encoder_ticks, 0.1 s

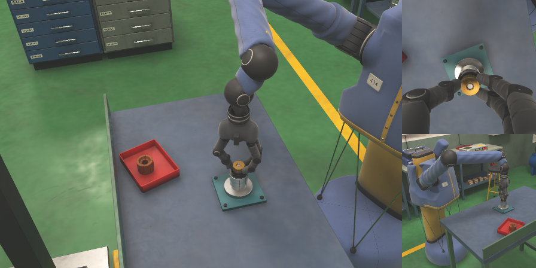R joints 126 17 -115 91 -77 34 25, 794 -32 978, -1 0 -100, -70 71 0, 26, tips 0 -25 176, 15 23 178, -15 24 178. Torso joints 465. Base. Camera 1359 667 1886, -40 -64 -66, -82 57 -5
3486,2246,742,3085,1167,2438,2336,26,0,-25,176,15,23,178,-15,24,178,465,0,0,2048

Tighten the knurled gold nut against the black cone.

3468,2256,774,3084,1141,2416,2604,11,0,3,163,15,0,169,-15,0,169,466,0,0,2048
